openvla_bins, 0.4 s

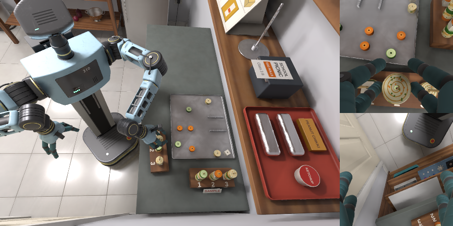R -460 119 755, -9 48 87, 41 -78 47, 112, tips 19 -66 131, 19 66 131, -19 66 131, -19 -66 131. L -41 125 867, 57 30 76, 16 87 -47, 27, tips 19 22 131, 19 -21 130, -19 -26 131, -19 26 131. Base. Camera 1027, 8 -48 -87

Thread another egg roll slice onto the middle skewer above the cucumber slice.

127 128 128 128 128 128 255 128 128 128 128 128 128 128 128 128 128 128 128 124 144 154 128 128 128 62 128 128 128 128 128 128 128 128 128 128 128 128 128 128 128
